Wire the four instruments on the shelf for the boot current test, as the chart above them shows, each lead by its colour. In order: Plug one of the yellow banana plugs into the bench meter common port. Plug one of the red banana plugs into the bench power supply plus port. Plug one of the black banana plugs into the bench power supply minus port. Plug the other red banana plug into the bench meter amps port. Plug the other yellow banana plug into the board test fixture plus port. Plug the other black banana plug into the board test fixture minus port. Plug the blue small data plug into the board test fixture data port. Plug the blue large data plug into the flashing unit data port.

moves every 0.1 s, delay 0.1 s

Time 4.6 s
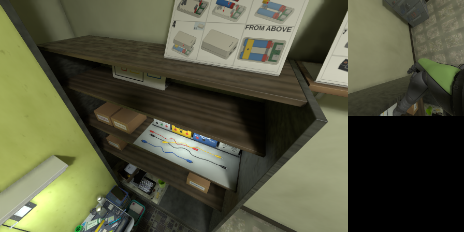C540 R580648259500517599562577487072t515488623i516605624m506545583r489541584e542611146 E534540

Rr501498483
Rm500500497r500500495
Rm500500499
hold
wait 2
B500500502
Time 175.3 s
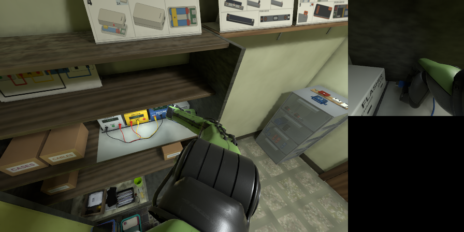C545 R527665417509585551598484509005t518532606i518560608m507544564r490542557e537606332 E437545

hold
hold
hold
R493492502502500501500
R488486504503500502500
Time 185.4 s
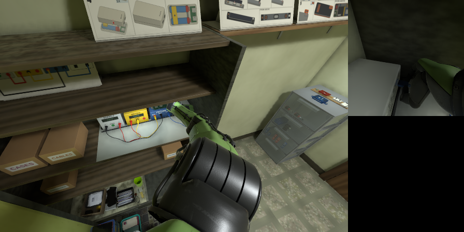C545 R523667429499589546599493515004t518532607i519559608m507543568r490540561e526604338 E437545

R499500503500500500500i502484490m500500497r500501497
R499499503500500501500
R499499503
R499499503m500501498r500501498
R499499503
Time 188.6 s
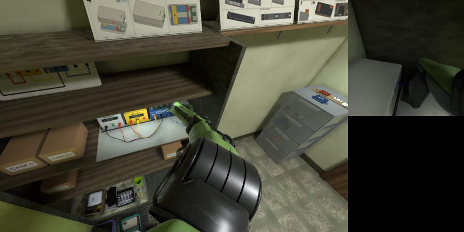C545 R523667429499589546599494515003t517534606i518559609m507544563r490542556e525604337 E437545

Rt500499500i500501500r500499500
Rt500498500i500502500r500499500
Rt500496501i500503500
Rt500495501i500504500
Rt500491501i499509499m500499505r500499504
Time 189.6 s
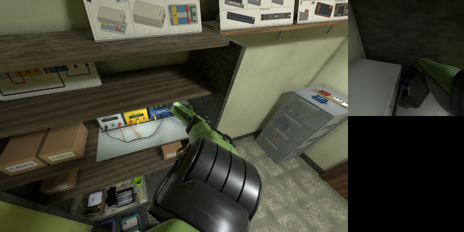C545 R523667429499589546599494515016t517525606i517569608m507543571r490540562e525604338 E437545

R500494497499500497500
R501490494498500495500
R501487491498500494500
R497487485498497493500
R491488477498494492500
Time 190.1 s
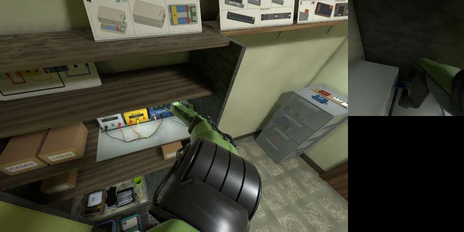C545 R523663427504590544598488516016t517525606i517569608m507543574r490540566e528604337 E437545

R486491470498491492500
R482494464498488493500
R481496459498487494500
R481496456497486496500t499496500i499504499
R481496455497486497500t498488503i498512503
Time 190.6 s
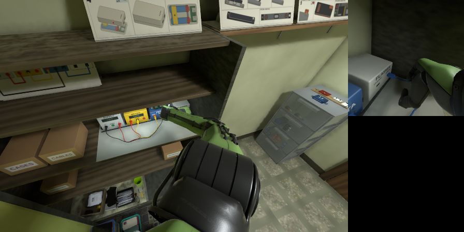C545 R516659409509590542591475534016t517525606i517569608m507543574r490540566e542605332 E437545

R482496453496486498500t497487506i498513505
R483495452496486499500i499509505
R484493452496486499500t500496503
R485492452495486500500t500499501i500501501
R486492453495487501500
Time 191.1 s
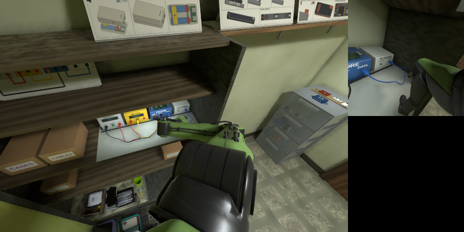C545 R507655384502592538578475558036t514512612i515582613m507543574r490540566e555603326 E437545

R489494461496489502500
R492495470497492502500
R494497481498495501500
R497499490498498501500
hold
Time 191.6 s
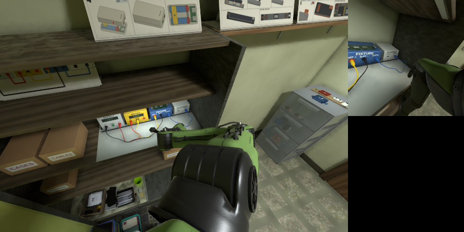C545 R502651364493595531566481573036t515512612i515582613m507543574r490540566e561601323 E437545

hold
R499500500
hold
hold
hold
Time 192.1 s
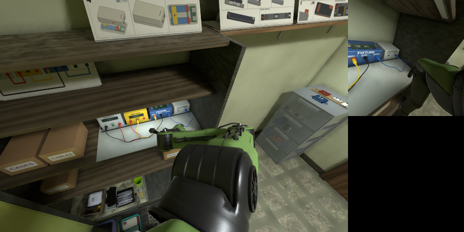C545 R501652364492595531566482573036t515512612i515582613m507543574r490540566e561601323 E437545

hold
hold
hold
hold
hold
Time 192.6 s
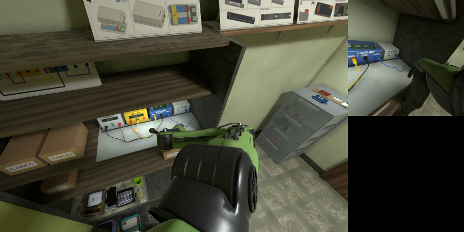C545 R501652364492595531566482573036t515512612i515582613m507543574r490540566e561601323 E437545

hold
hold
hold
hold
hold
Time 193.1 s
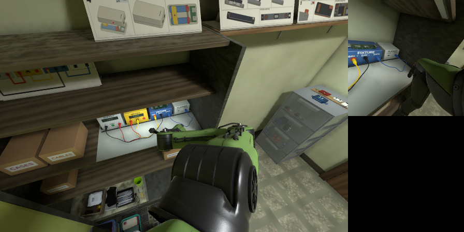C545 R501652364492595531566482573036t515512612i515582613m507543574r490540566e561601323 E437545

done
